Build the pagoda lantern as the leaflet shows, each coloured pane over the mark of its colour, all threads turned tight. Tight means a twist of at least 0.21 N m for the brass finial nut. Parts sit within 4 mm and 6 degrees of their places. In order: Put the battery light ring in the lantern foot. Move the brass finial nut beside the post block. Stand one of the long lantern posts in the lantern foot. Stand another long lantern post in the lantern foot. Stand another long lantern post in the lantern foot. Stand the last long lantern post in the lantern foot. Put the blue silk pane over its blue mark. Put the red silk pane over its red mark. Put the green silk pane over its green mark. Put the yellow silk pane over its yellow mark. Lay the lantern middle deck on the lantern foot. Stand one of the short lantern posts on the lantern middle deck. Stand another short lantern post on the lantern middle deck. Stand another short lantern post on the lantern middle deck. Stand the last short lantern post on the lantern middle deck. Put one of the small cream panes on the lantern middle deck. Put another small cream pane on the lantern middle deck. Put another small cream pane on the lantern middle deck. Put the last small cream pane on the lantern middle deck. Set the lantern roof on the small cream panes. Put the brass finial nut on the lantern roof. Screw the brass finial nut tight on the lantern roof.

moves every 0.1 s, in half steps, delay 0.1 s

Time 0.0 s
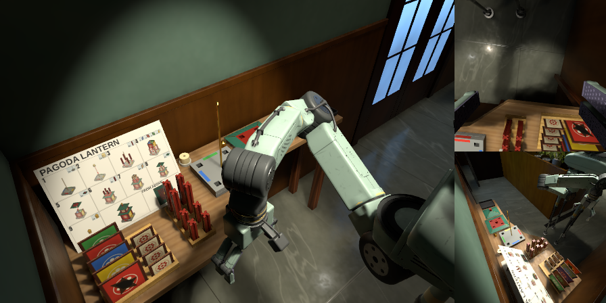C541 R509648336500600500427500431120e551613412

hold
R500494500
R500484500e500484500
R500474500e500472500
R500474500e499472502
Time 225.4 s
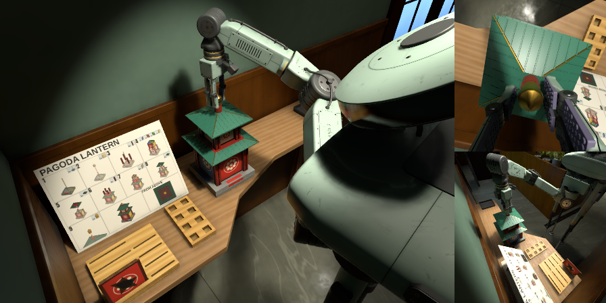C541 R490635473500600500447500415037e564611436

R500498500500388500500e500500500
R499502502500392500500e502490497
R500498500500390500500
R500500500500390500500e500502500
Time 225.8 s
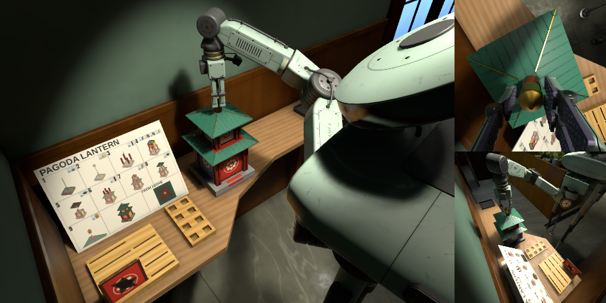C541 R490635473500600500527500404037e564610436

R500502500500390500500e502492497
R500500500500388500500e500500500
R500500500500390500500e497508505
R500500500498390499500e501496498
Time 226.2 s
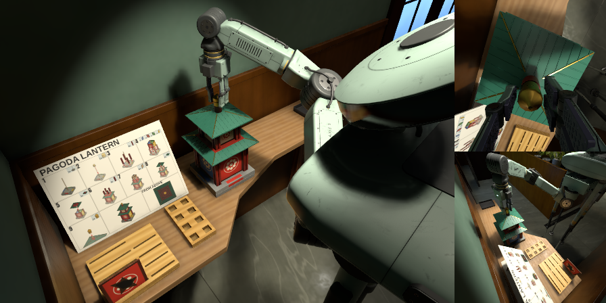C541 R490635472500600500590500456037e564610436

R500500500500390500500e500498500
R500498500500390500500
R500502500500388500500e496518507
R500502500500396500500e501494498
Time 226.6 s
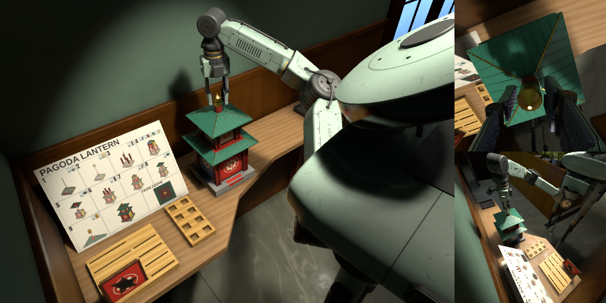C541 R490635472500600500596500527037e563612436

R500500500500438500500e504484493
R500498500500476500500
hold
R500500500500500500480
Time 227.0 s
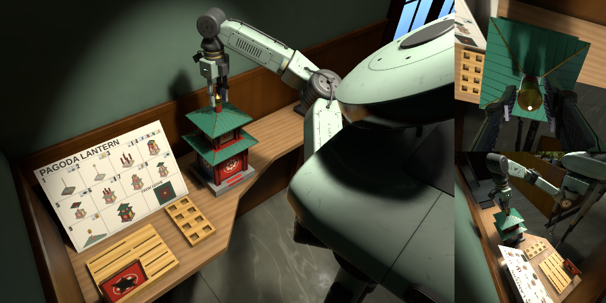C541 R490635472500600500564500577037e564610436

hold
hold
hold
hold
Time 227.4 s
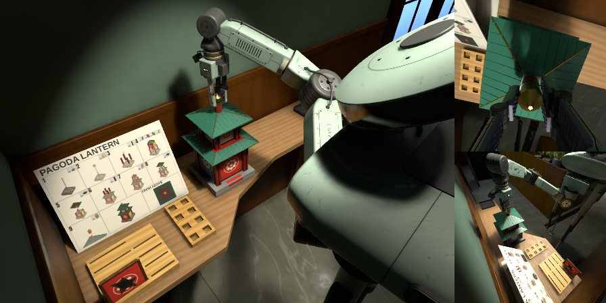C541 R490635472500600500564500577028e564611436

hold
hold
hold
R502500501500548500500e503490495
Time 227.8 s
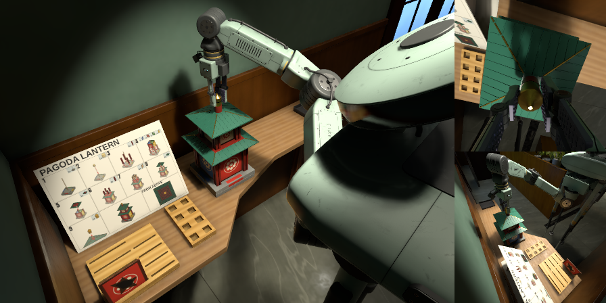C541 R490635472500600500564500577028e564611436

R502500501500594500500
R502500501500608500500e506480490
R502500501500612500500
R502500501500610500500e505476487
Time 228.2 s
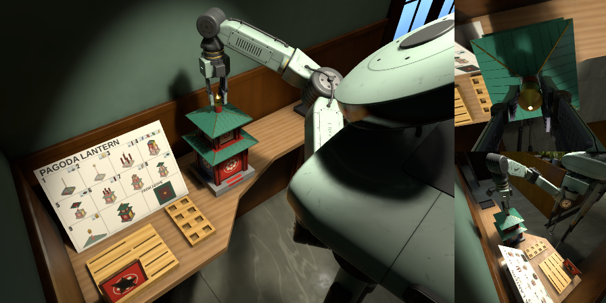C541 R490635472500600500591500542027e564608434

R500500500500610500500
R500500500500612500500e504474486
R500500500500610500500
R500500500500608500500e501492494
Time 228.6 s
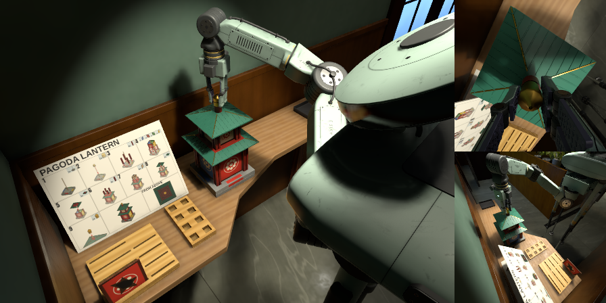C541 R490635472500600500587500451027e565603432

R500500500501608498500
R500500500501610498500e501498498
R500500500500612500500
R500500500500612500500e501498498
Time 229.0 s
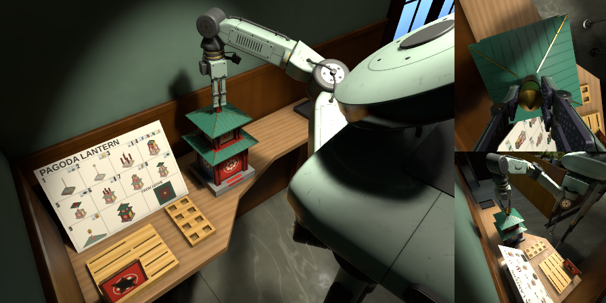C541 R490635472500600500524500403027e565601431

R500500500500612500500e501504503
R500500500501612498500
R500500500501612498500e499502502
R499500502501612498500
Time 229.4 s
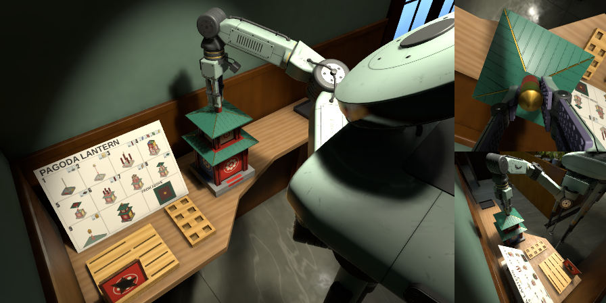C541 R490635472500600499444500417027e565601431

R499500502501608498500e498500499
R499500502503612499500
R499500502501612498500e500502500
R501500503501612498500e498504503
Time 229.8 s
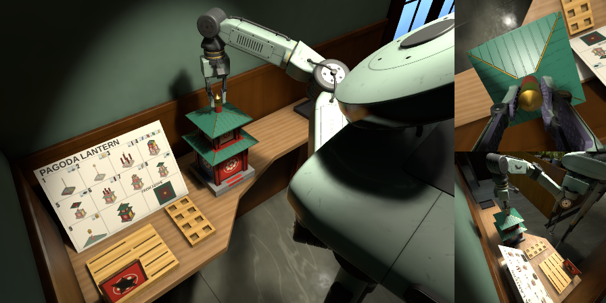C541 R490635472499600500401499485027e566601431

R501500503501610498500
R501500503501612498500e497500501
R501500503501614498500
R501500503501614498500e497502501
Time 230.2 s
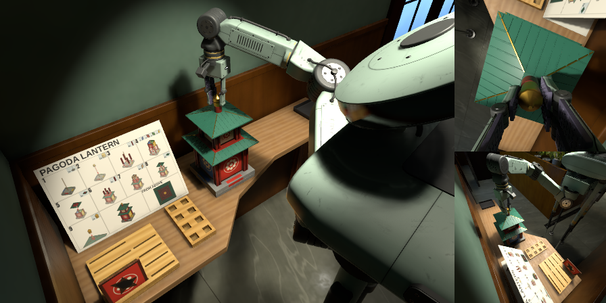C541 R490635472500600500422500562027e566601431

R501500503500614500500
R501500503500614500500
R502500501500604500500
R502502501500568500500
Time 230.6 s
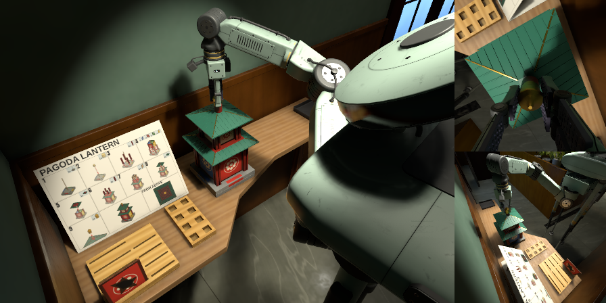C541 R490635472500600500494500600028e566600430

hold
hold
hold
R501502503500504500514
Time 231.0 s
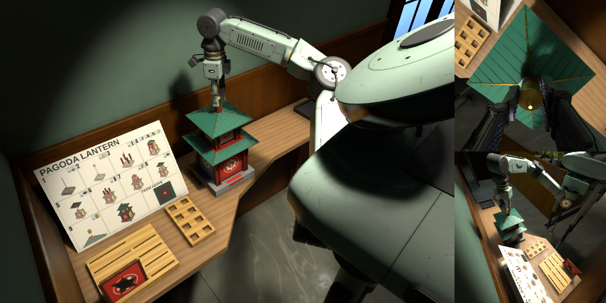C541 R490635472499600500522500597028e566599429

hold
hold
R498500499
hold
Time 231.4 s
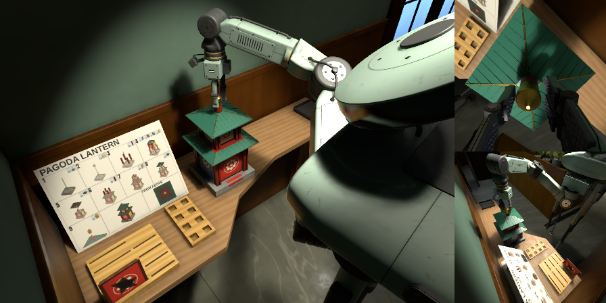C541 R490636473499600500524500597042e566599429

hold
R500494500501498498528
R500484500503496499500
R500466500507492504500e503482488
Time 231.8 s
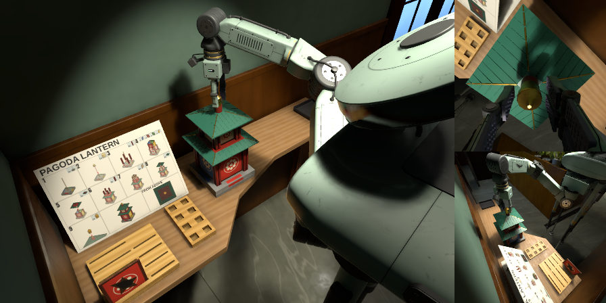C541 R490634472500600501523499597043e565598429

R502450501510486506500e506476482
R507446488511482504500e517486487
R518458466511482504500e539502493
R530474446512482503500e561508488
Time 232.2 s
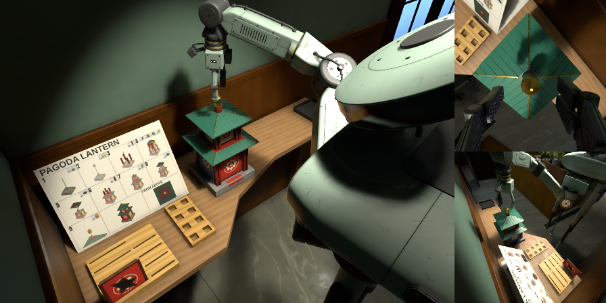C541 R491624470496600508513493599070e567595427

R543488428511480502500e573524490
R548496417511480502500e573538495
R548500417511480502500e568536492
R547500418509482501500e559534491
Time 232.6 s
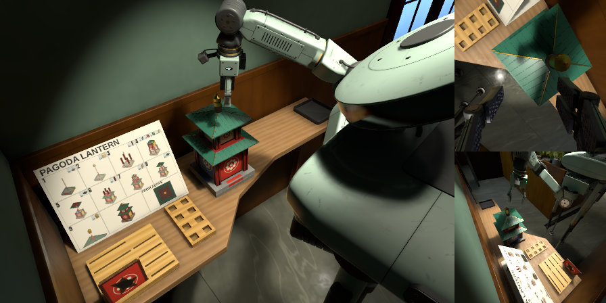C541 R500622455492598517498483599070e582600425

R542498425506484501500
R534500439504486500500
R523502458502490501500
R513502478500494500500
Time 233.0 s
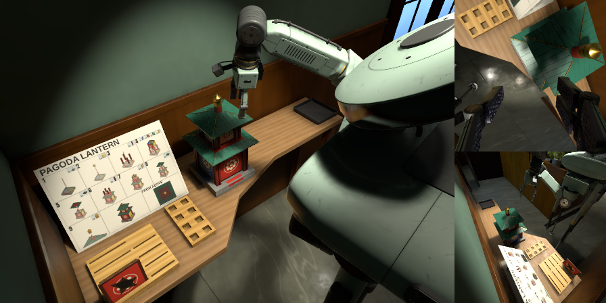C541 R508621440488597522487476596070e594605422

hold
R501500498
hold
hold
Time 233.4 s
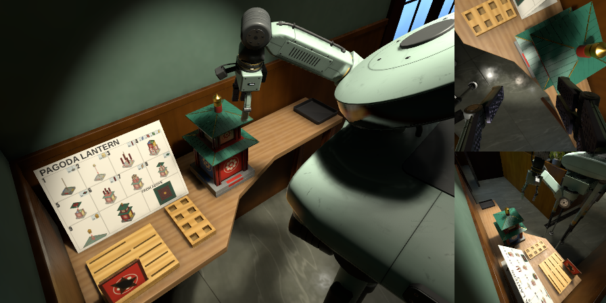C541 R510622438488597522486476596070e596606421

hold
hold
hold
hold
